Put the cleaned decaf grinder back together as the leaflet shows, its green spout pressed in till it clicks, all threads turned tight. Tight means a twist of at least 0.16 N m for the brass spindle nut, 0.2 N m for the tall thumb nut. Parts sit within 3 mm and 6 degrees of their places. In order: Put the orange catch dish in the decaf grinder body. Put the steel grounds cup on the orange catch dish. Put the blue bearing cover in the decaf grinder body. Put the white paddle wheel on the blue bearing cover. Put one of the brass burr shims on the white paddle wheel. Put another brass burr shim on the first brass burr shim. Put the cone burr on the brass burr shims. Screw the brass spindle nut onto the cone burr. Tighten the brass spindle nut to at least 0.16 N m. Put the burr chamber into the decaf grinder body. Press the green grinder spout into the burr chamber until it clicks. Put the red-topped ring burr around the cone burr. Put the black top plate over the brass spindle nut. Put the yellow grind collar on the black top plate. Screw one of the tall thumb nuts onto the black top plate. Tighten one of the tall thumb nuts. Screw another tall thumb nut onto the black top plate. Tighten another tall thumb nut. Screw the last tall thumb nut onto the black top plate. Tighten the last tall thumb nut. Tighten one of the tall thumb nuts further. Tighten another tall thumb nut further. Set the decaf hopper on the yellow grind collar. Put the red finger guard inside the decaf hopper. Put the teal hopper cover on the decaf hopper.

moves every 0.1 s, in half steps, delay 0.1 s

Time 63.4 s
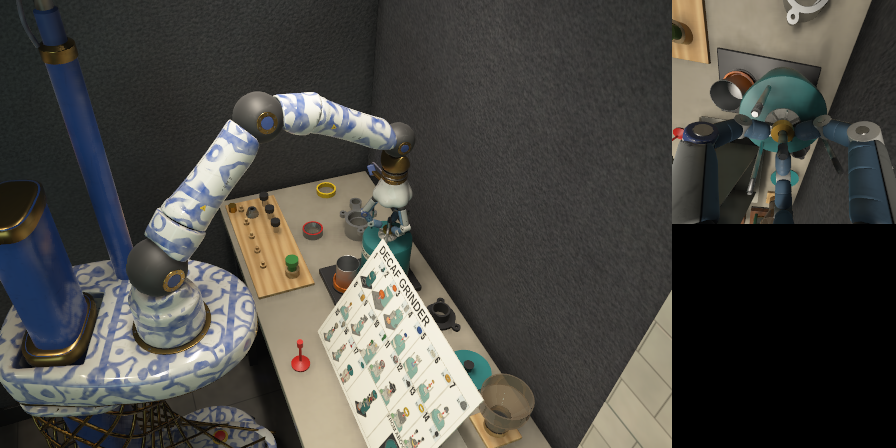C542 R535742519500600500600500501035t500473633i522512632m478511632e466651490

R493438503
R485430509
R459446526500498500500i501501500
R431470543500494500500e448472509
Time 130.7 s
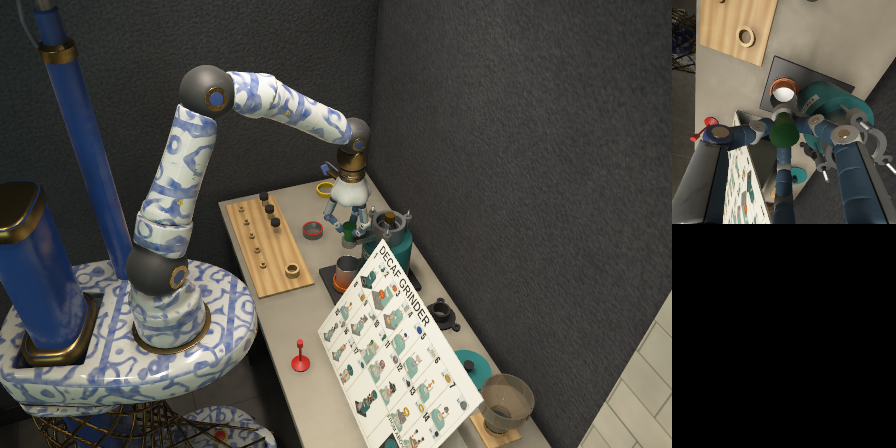C542 R511735510500600500598500518026t500479645i519511646m482510646e446634482

R498512499
R500510500
R500510500
R500512500
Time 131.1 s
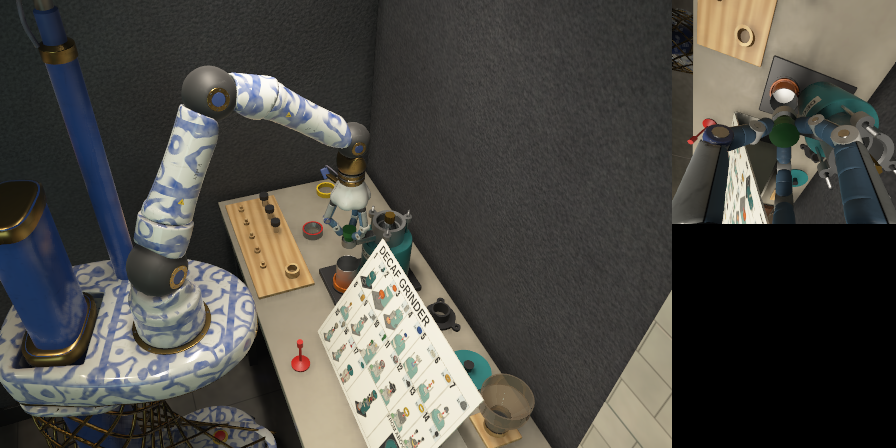C542 R511738510500600500598500518026t500479645i519511646m482510646e446634483

R500512500
R500510500
R500510500
hold
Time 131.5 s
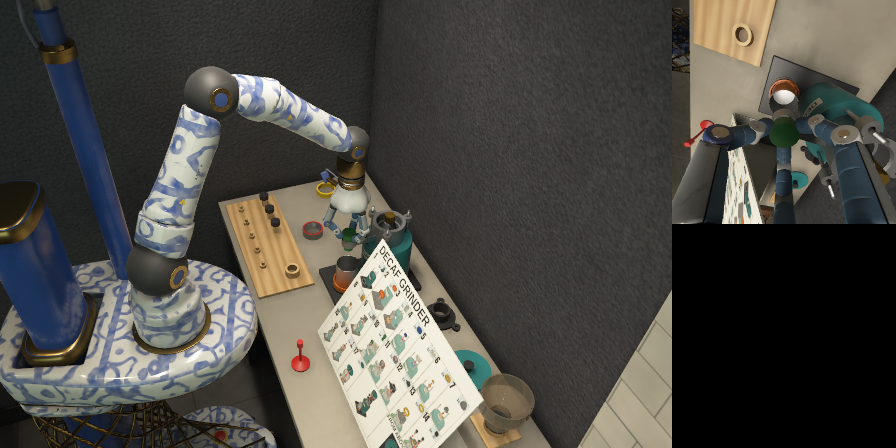C542 R511740510500600500598500518026t500479645i519511646m482510646e447635484

hold
hold
R500500500501500498500t500532481i460476465m539478467
R498504499502500494500t500532480i459476463m540478465
R498506499504500491500
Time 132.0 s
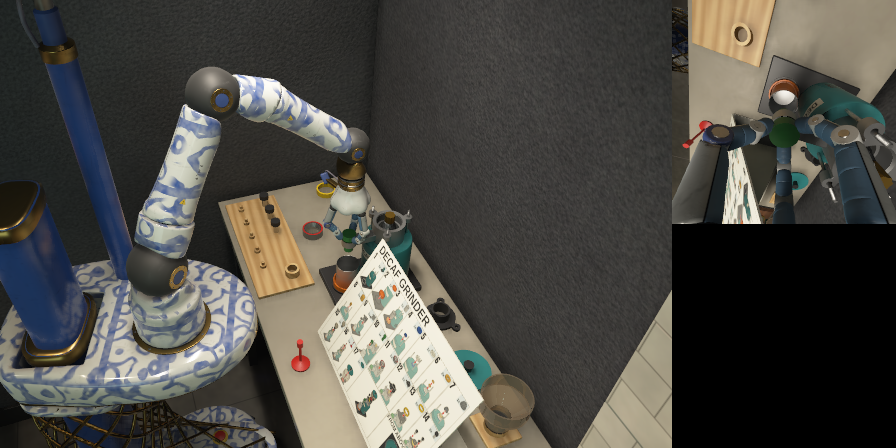C542 R511741510500600500598500518026t500479645i519511646m482510646e447635484

R497508501506500487500
R497512501505500489500
R500512500
R499514502
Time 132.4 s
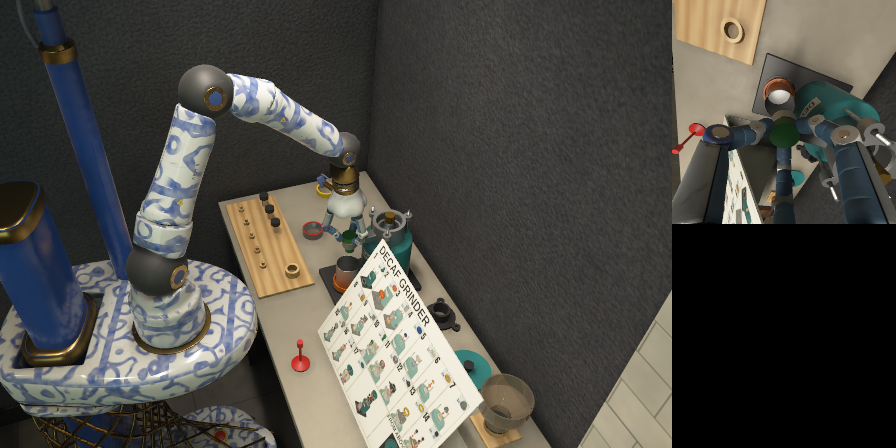C542 R511743510508600503598491518026t500479645i519511646m482511646e445633482

R499516502
R499518502
R499522502t500533479i460476465m540477464
R499526502
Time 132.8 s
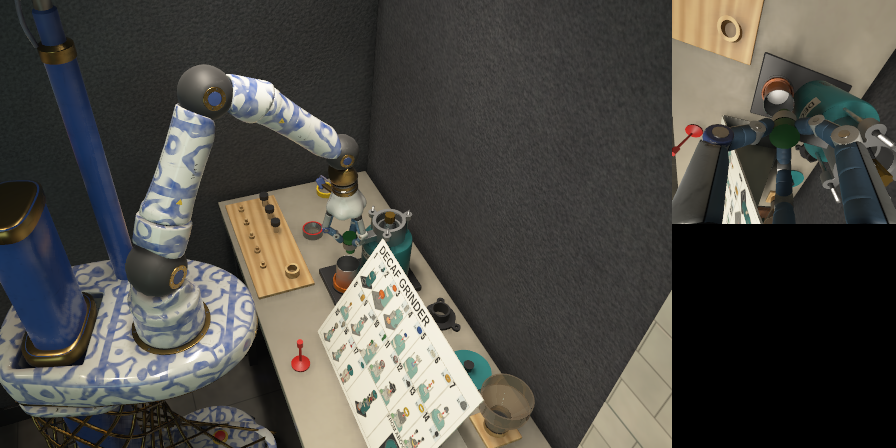C542 R511743510509599504598490518026t500479645i518512645m482511646e445633482

R499530502
R499534502
R503500502499500502500
R501500503t500532480i461476468
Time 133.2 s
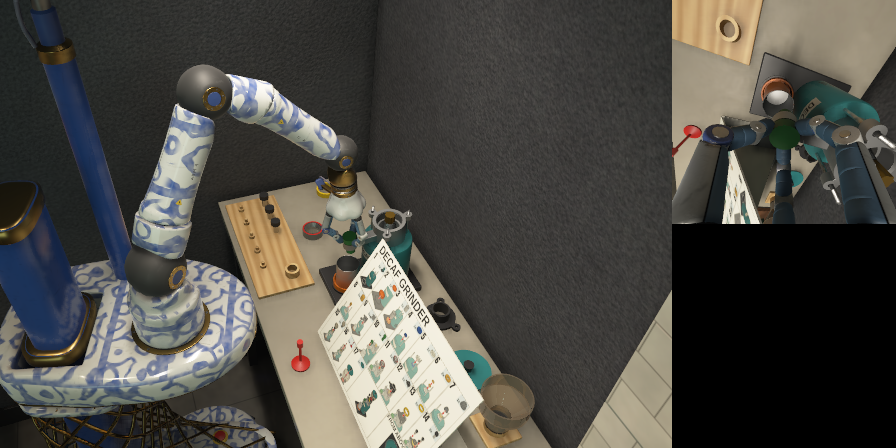C542 R511744510510599505598489518026t500480644i518512644m481511645e445633482

hold
hold
Ri461475466m540477465
hold
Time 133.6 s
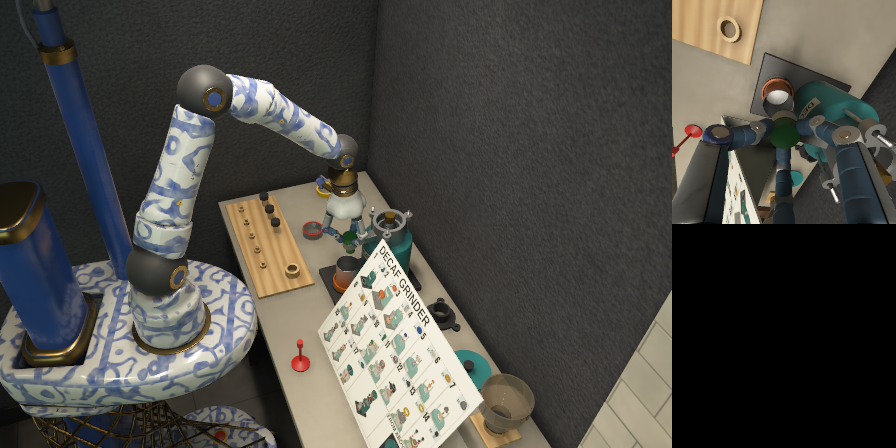C542 R511743510509599504598490518026t500480645i518512645m481510645e445633482

R500502500499500502500
R500500500498500503500
R500498500497500505500
R500496500496500507500
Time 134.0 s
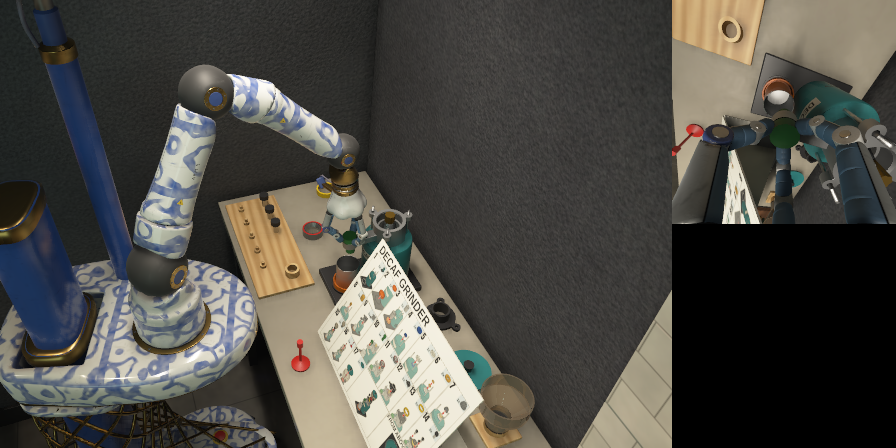C542 R511743510508600503598492518026t500480645i518512645m481510645e445633482

R500494500496500509500
R500494500496500509500
R500494500496500509500
hold
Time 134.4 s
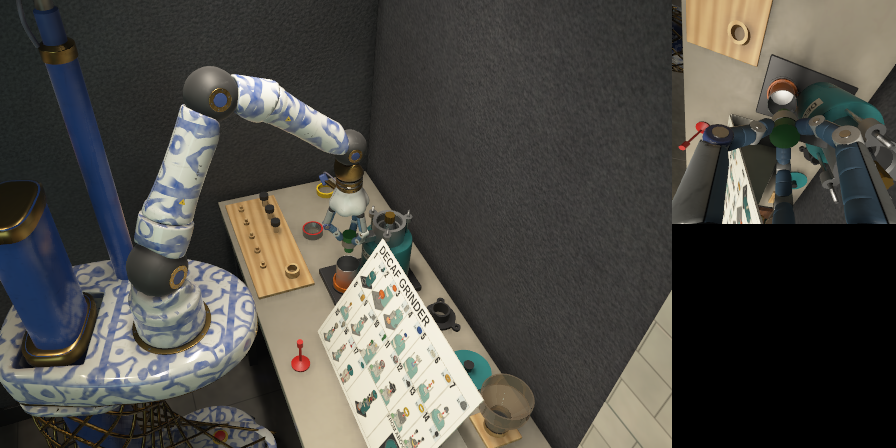C542 R511742510502600500598498518026t500480645i518512645m482510645e447635483

hold
R500498500t500531481i462476468m539479468
Rt500516492i479487488m522488488
R500496500t500499500i499500500m501500500
R500494500i501500500m499500500
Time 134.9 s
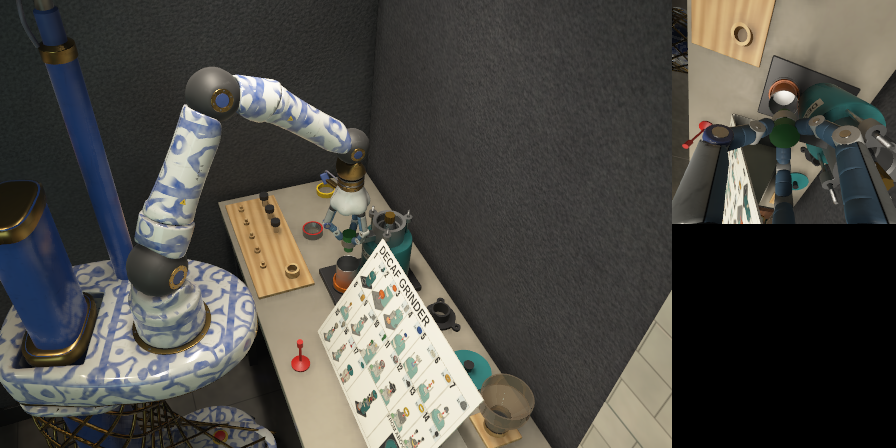C542 R511741510500600500598500518027t500479645i518512645m481510646e448635484

R500490500t500499500i501501500m499501500
R500476500t500499499i501501499m499500499
R497460505t500498499i502501499m499501499
R487456527t500490501i508504501m491506500
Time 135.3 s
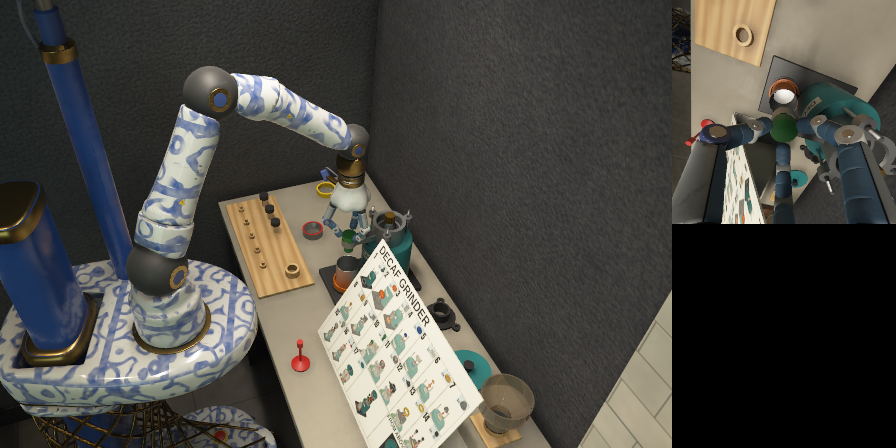C542 R511738510500600500598500518031t500477645i520513645m479511646e447634483

R475464556t500484502i514507502m486509501
R466484578t500481502i516508502m484510501
R461504589i512506500
R457522594
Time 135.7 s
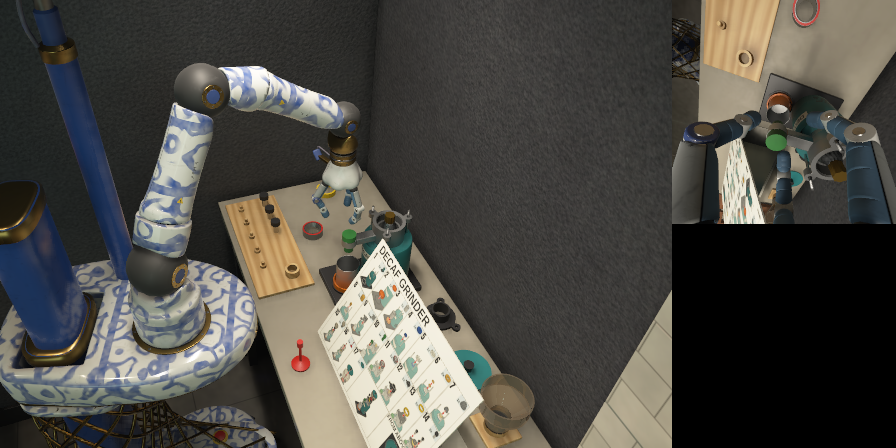C542 R506732520500600500598500518058t500462647i532519647m468518647e443634484

R457534591
R459544588
R462554583i501500500e490538556
R464564577503500499500
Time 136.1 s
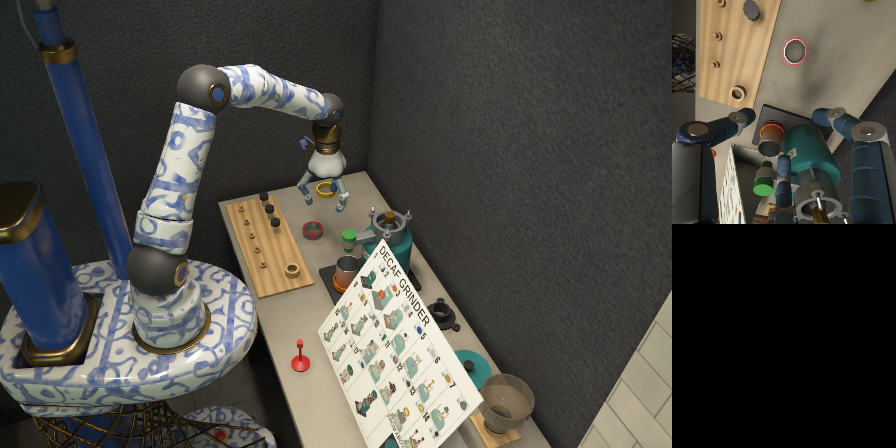C542 R496740542500600499598500518073t500455647i538522646m462522647e441639494

R468572570
R472580561
R476588551
R482592538
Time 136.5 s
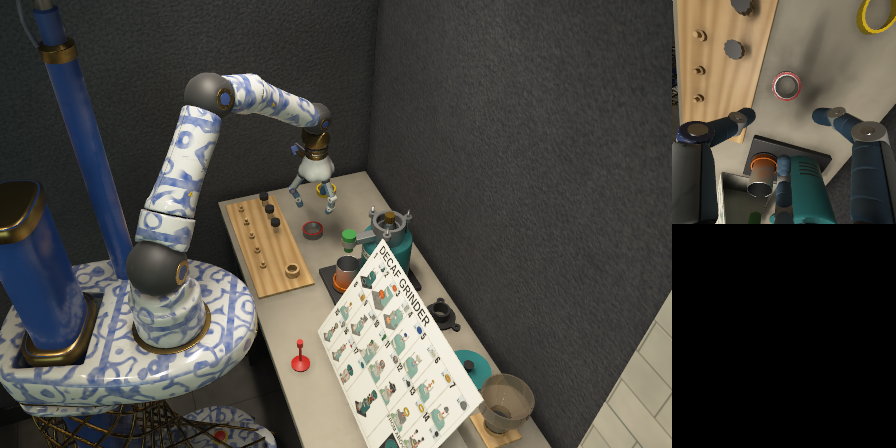C542 R489756556500600499598500518073t500455647i539522646m462522647e441649506

R489590524
R495574511
R497554505
R500528500
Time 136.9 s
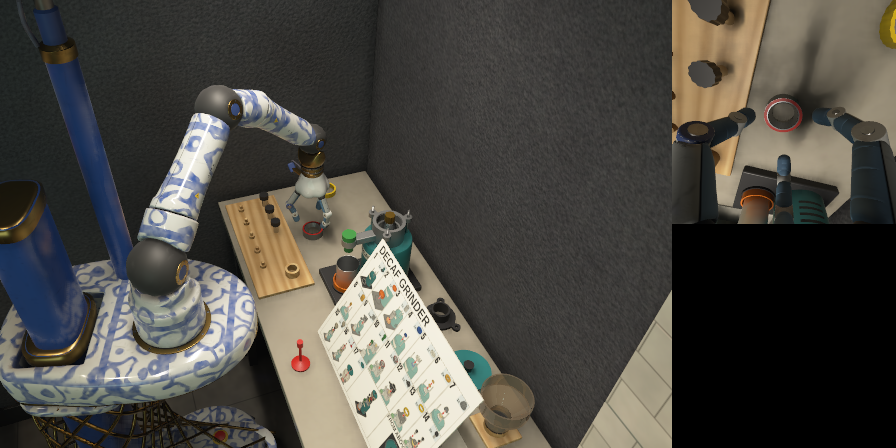C542 R487773561500600499598500518073t500455647i539522646m462522647e443660514

R501510498
hold
hold
hold
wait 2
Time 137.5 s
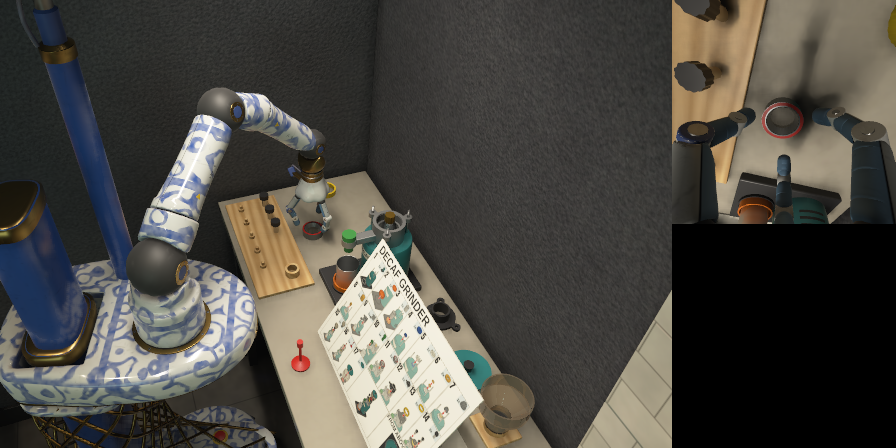C542 R487775561500600500598500518073t500455647i539522646m462522647e444662515

R500498500
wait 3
R499512497
R499524497
R499530497
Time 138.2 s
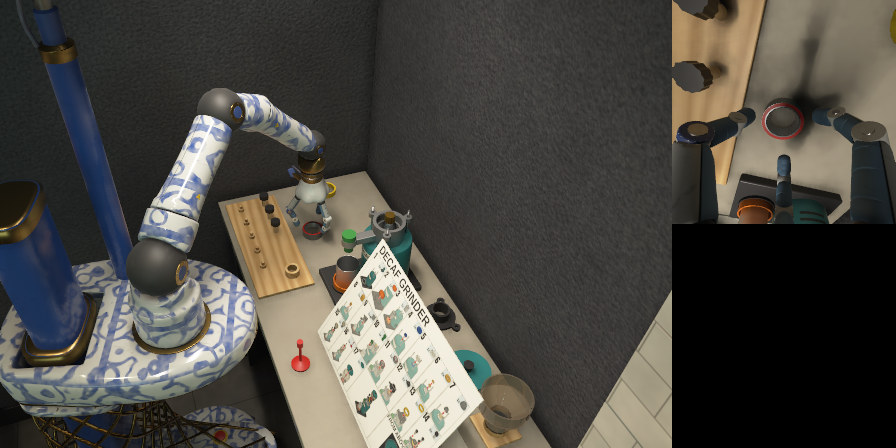C542 R487777561500600500598500518073t500455647i539522646m462522647e444663515

R499530497
R500520500
R500508500
hold
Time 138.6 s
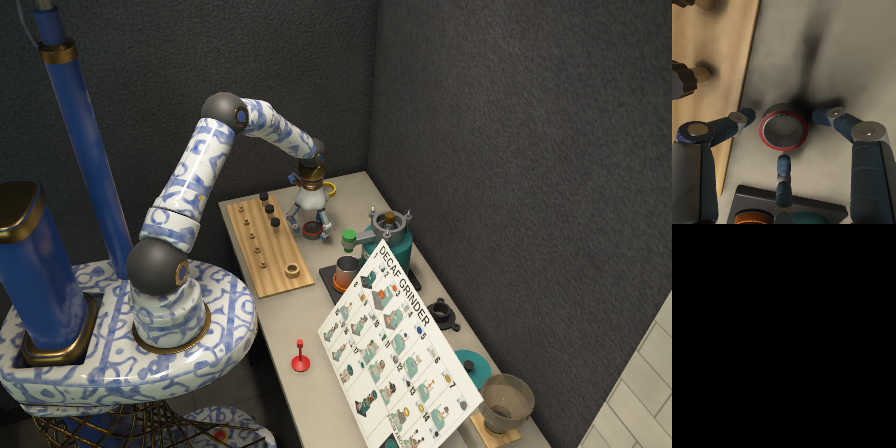C542 R487782561500600500598500518073t500455647i539522646m462522647e445666516

hold
Rt500503500i498499500m502498500
Rt500505500i496498500m504497500
Rt500505500
Rt500505500i496498500m505498500
Rt500505500i496498500m505498500
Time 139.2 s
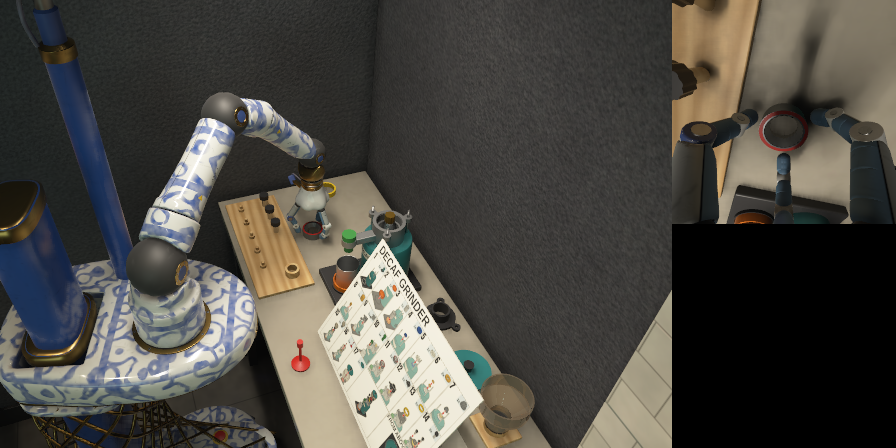C542 R487782560500600500598500518066t500459647i536521646m464520647e445666516

Rt500505500i496498500m505498500
Rt500506500i496498500m505497500
Rt500501500i496498500m505497500
Ri496498501m501499500
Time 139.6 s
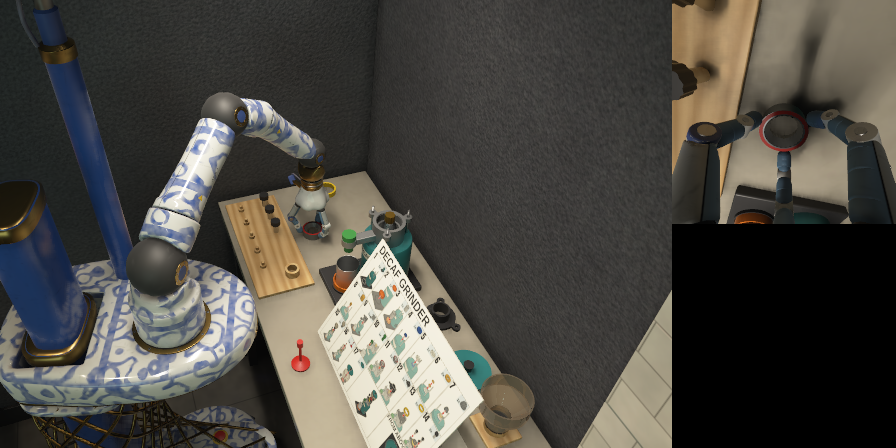C542 R487782560500600500598500518056t500464647i532519646m470518647e445666516

Rt500504499i498498500m503498499
Rt500509498i493496498m508495497
Rt500513496i488493495m514492495
R500496500t500513496i486492495m515491495
R501478498
R504456498
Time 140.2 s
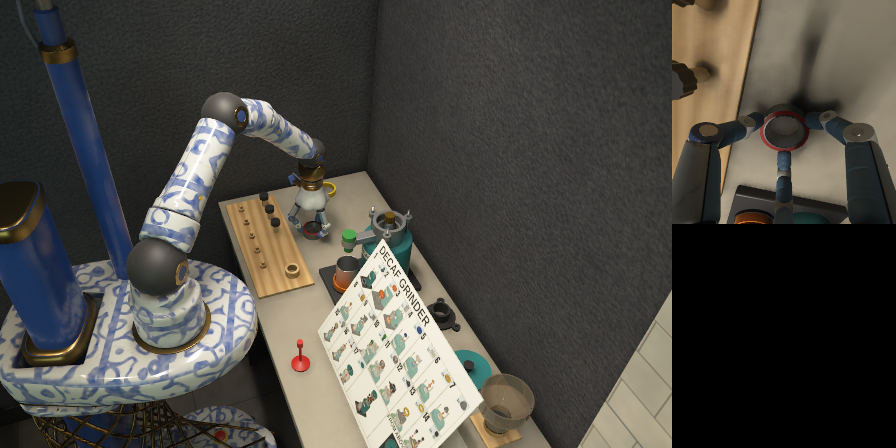C542 R487781560500600500598500518052t500466646i530518646m471517646e445666516

R507428493e486460481
R515406488e484450473
R522396481
R532400473
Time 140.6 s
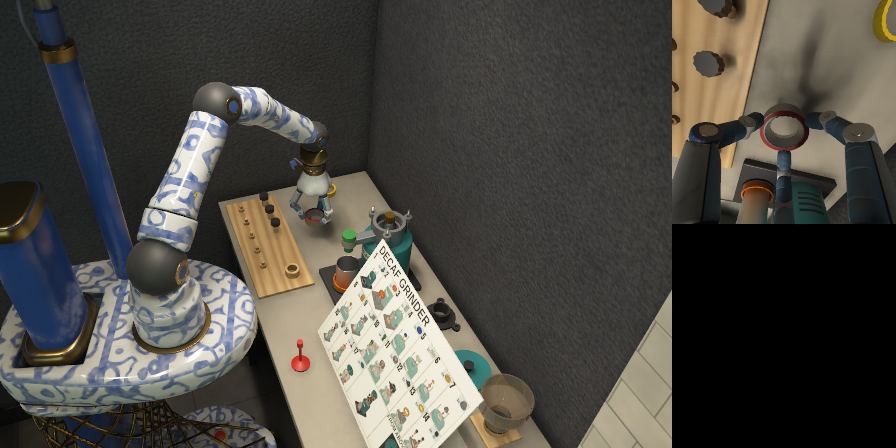C542 R489768559500600500598500518052t500466646i530518646m471517647e443658512

R539404466
R544408462
R547412457
R553418456
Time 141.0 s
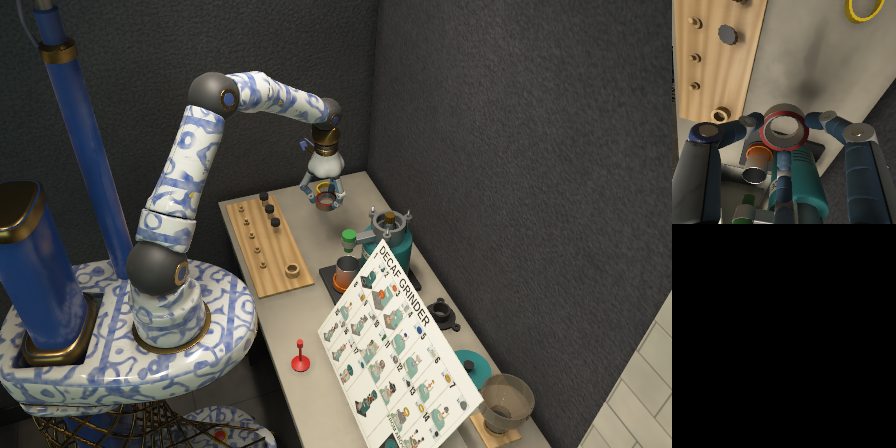C542 R496748552500600500598500518052t500466646i530518646m471517647e443648503

R555422453i487491496
R557426449
R562430445
R566436443
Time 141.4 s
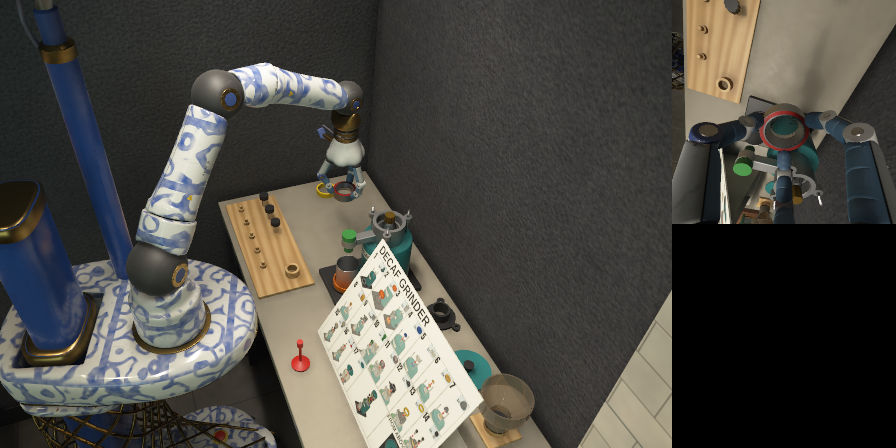C542 R510730541500600501598500518052t500466646i530518646m472517647e447642496

R567444441
R568452440
R572468437
R572488437497500501500e542518491
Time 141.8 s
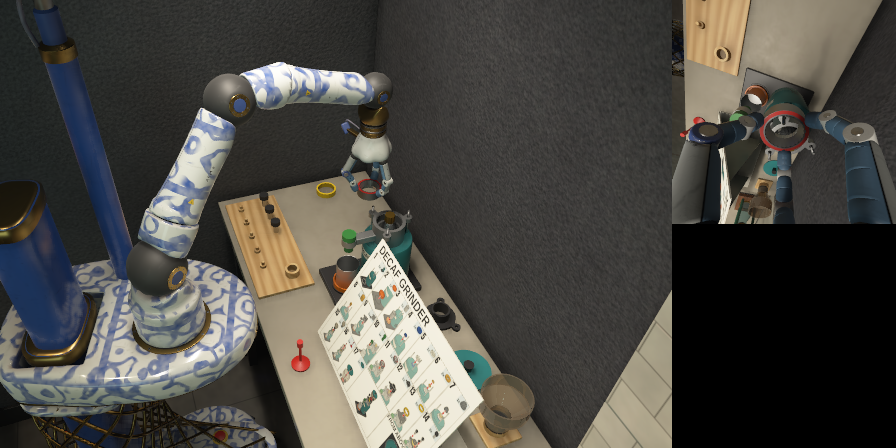C542 R522719530500600501598500518052t500466646i530518647m472517647e454641490

R556518451e534522499
R536546467e527520503
R517554482
R506546494
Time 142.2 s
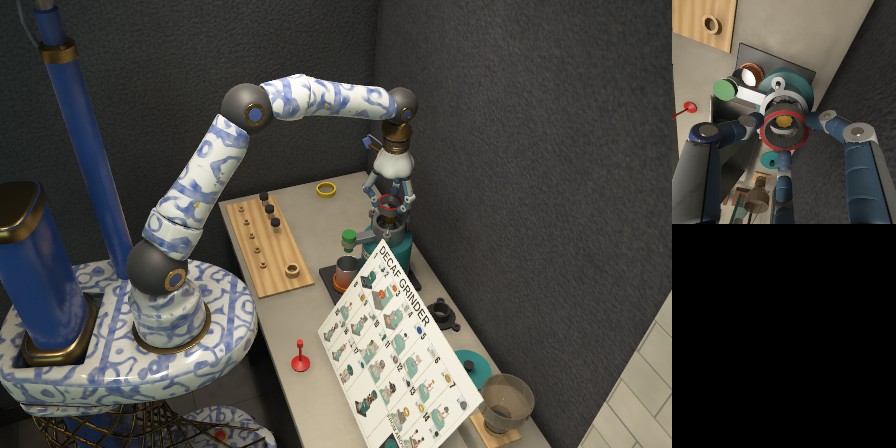C542 R535724519499600500598501518052t500466646i530518647m472517647e461646489

R500526500
hold
R498498499
hold
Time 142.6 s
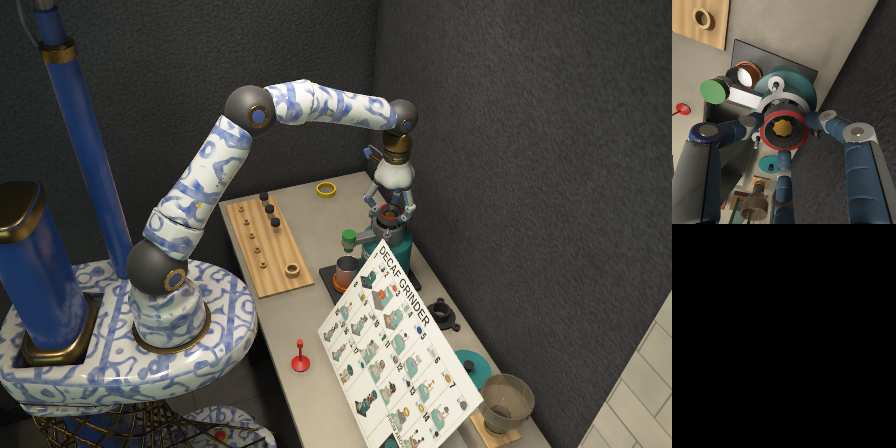C542 R535729519500600500598500518052t500466646i530518647m472517647e463647490

hold
R498502499
R498506499i487491495m513490495
R498510499
R498512499
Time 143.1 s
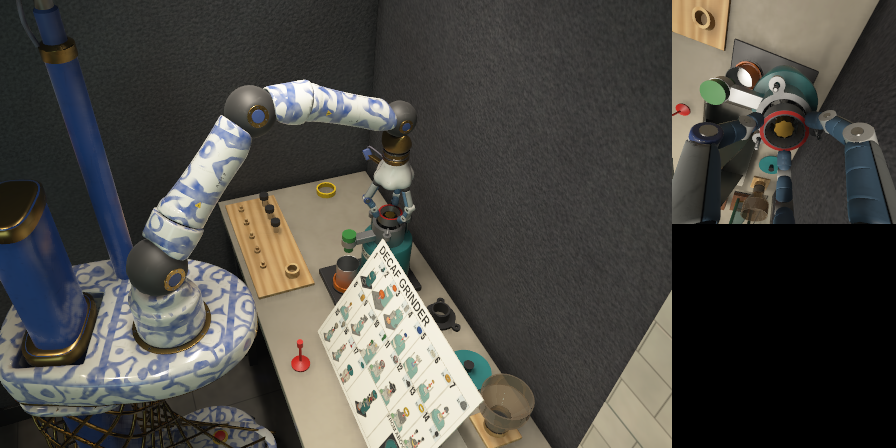C542 R535730519500600500598500518052t500466646i530518646m472517647e463647490

R500512500
R500510500
R500508500
R498506499
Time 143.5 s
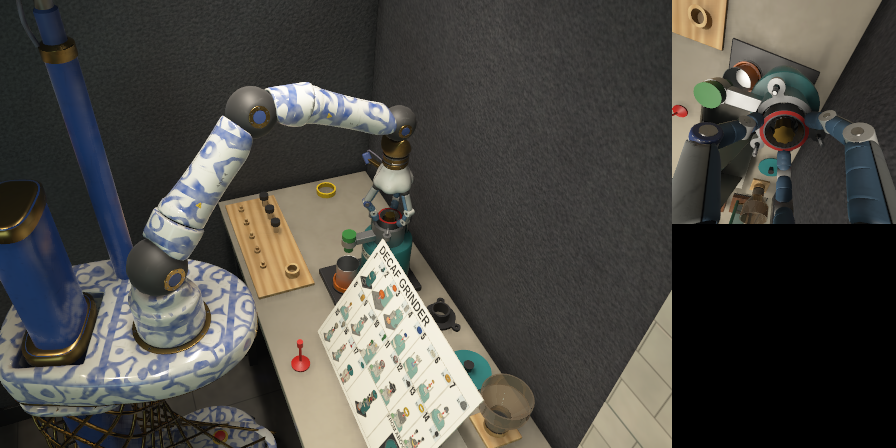C542 R535733519500600499598500518052t500466647i530518646m471517647e463648490

R498504499
hold
R500498500
hold
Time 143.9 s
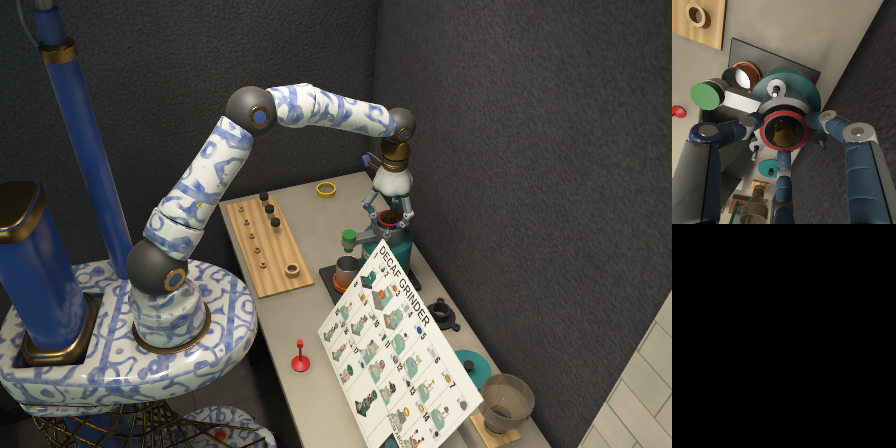C542 R535734519500600500598500518052t500466647i530518646m471517647e463648490

R500500500t500509498i490493497m510493497
R500498500t500503499i497498499m503498499
Rt500499500i501500500m499500500
R498492499t500499500i501501500m499501500
R498488499t500498500i502501500m499501500
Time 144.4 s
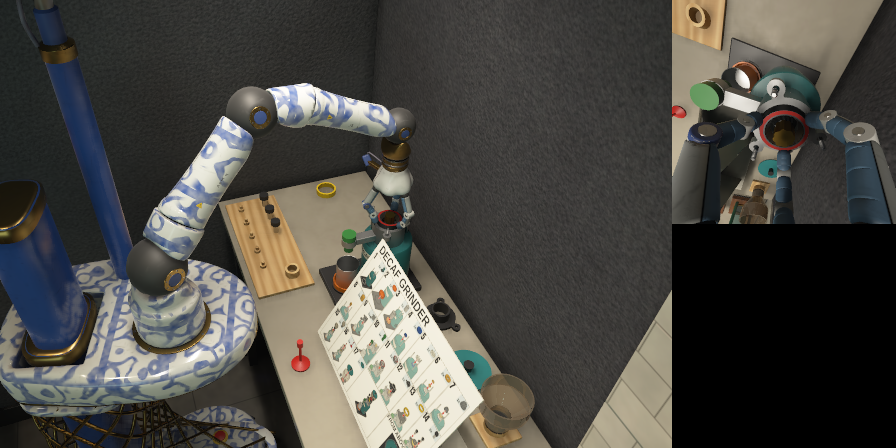C542 R535734519500600500598500518053t500465647i531518646m471517647e463648490

R500474500t500494500i505503500m494504500
R504458498500502500500i504502500
R514444485500504500500
R530442469500508500500
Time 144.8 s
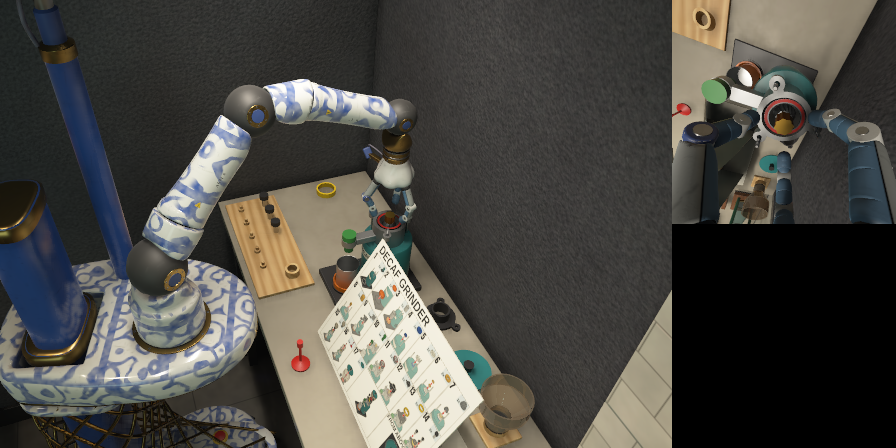C542 R535727519500600500598500518063t500460647i534520646m466520647e462647489

R549466451500510500500
R562500435500514500500
R567532431500514500500
R565550435500514500500
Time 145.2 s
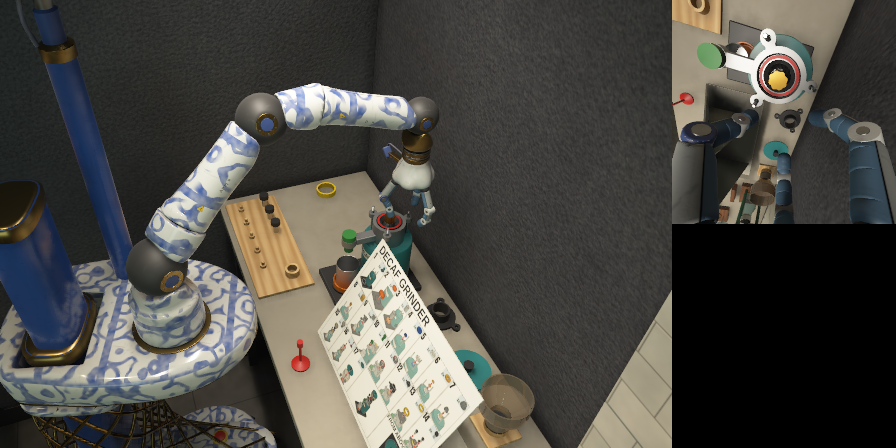C542 R546723508500600500600500509065t500459647i535520646m465521647e468648485

R558564440500514500500
R553574444500514500500
R549584451501514498500
R542588458501516498500e539554495
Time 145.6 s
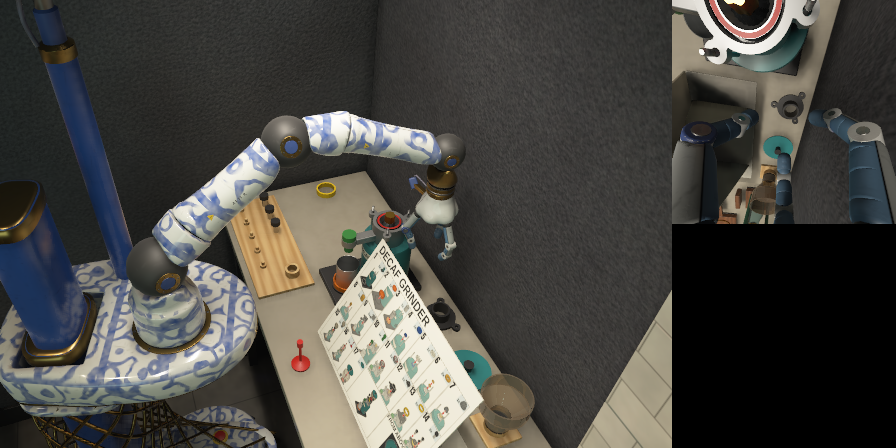C542 R559737495499600500600501499065t500459647i535520646m465521647e480658482

R535592465499516497500
R529596471499514497500
R523596477501514498500
R515592484500514500500
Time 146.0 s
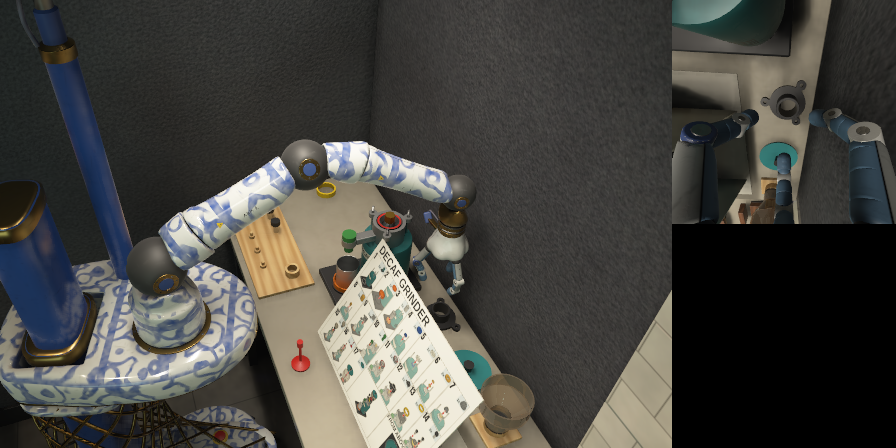C542 R565754489500600500599500489065t500459647i535520646m465521647e488670480

R508574491501510498500
R502554497501506498500
R499528497
R500510500
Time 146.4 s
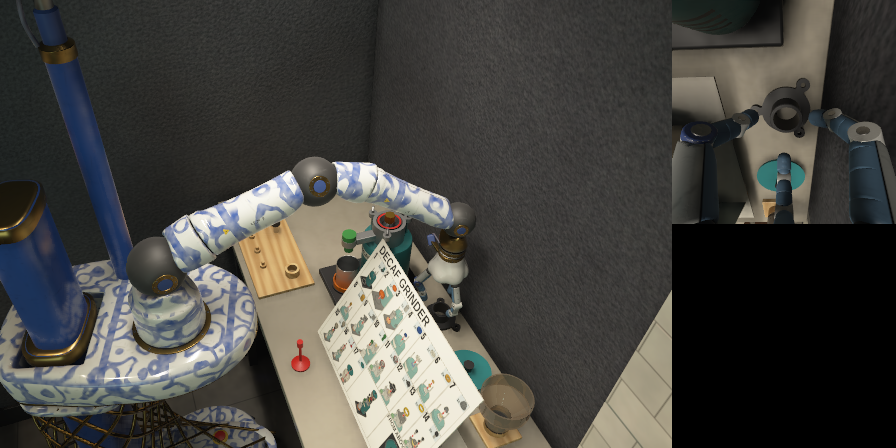C542 R568771487500600500598501481065t500459647i535520646m465521647e492679479

hold
hold
R503510499
R506522502
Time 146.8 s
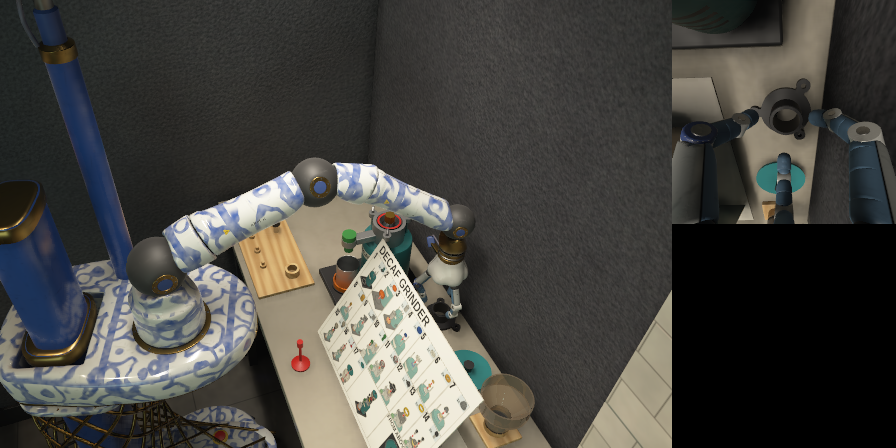C542 R568772487500600500598500481065t500459647i535520646m465521647e493680479

R504528501500502500500
R502528501
R500526500
R500522500
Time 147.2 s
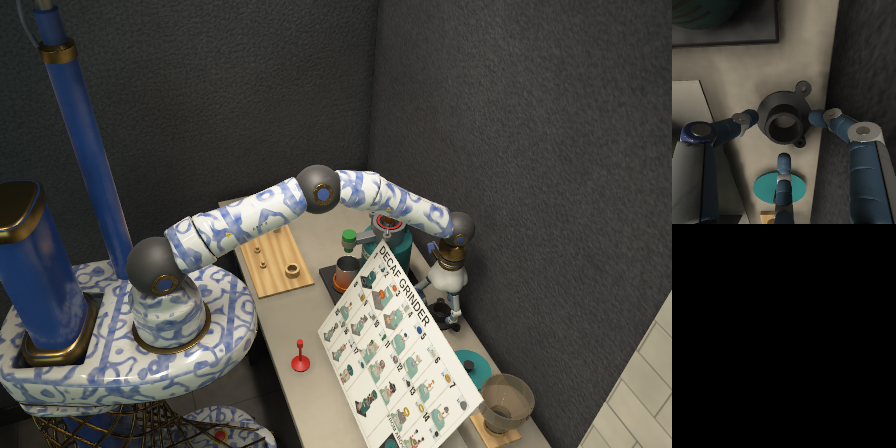C542 R568777487500600500598500480065t500459647i535520646m465521647e494684479

R500512500
hold
R500500500
hold
Rt500503500i498499500m502498500
Rt500505500i496498500m504497500
Rt500505500
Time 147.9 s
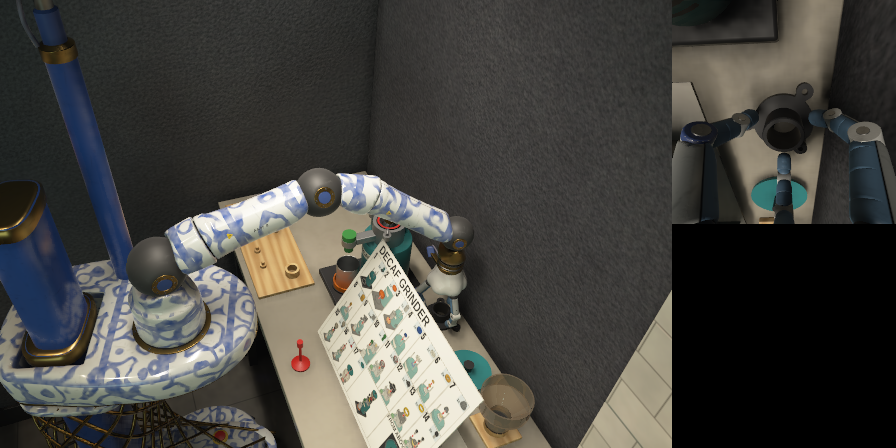C542 R568780487500600500598500480065t500459647i535520646m465520647e494686479

Rt500505500i496498500m505497500
Rt500505500i496498500m505498500
Rt500505500i496498500m505498500
Rt500505500i496498500m505498500
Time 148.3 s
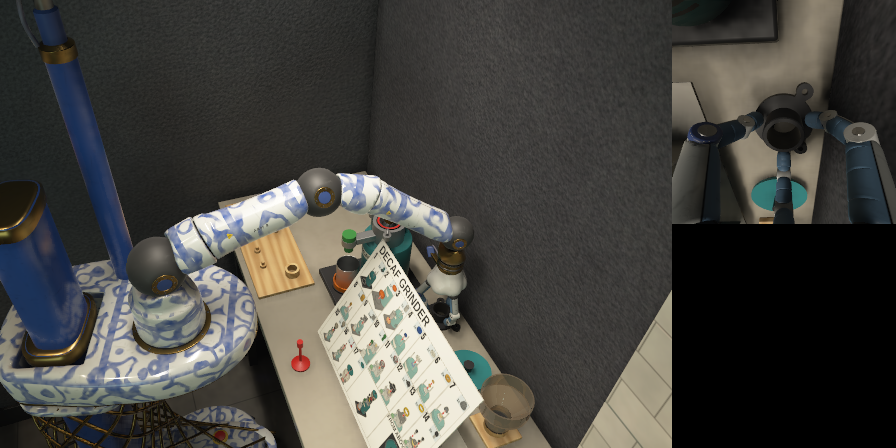C542 R568780487500600500598500480053t500466647i530518646m470517647e494685479

Rt500505500i496497500m504497500
Rt500505500i496497500m504497500
Rt500500499i499499500m500499500
Rt500505498i494497498m507496497
Rt500511496i488493495m513492494
R500496500t500515495i484490493m518490492
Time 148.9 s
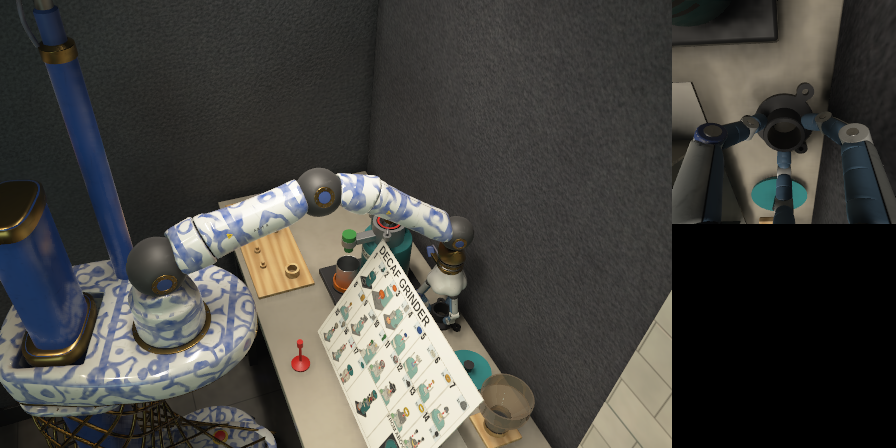C542 R568780487500600500598500480045t500470647i526515647m474515647e494685479

R500478500500498500500
R499454502500494500500m516490493
R496426502500486500500i484491493
R494404506498476499500
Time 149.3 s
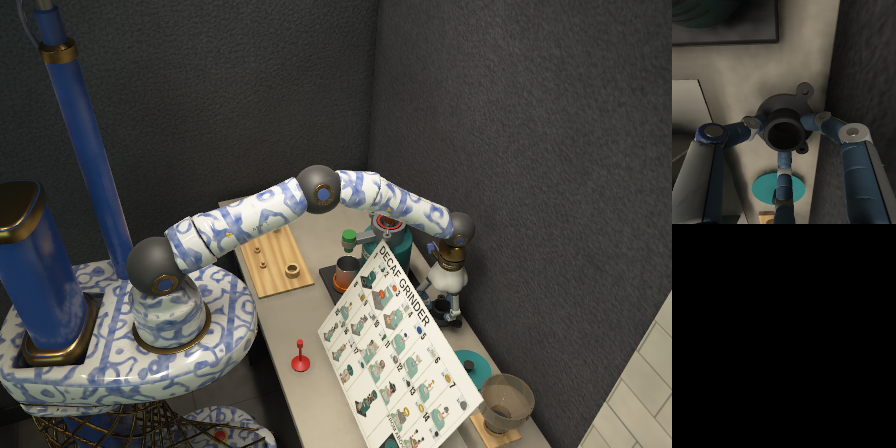C542 R568776487500600500598500482042t500472646i526515646m475515646e494683479

R489392509499470502500
R486390515499464502500e473444504
R481392518499462502500
R475394524499462502500
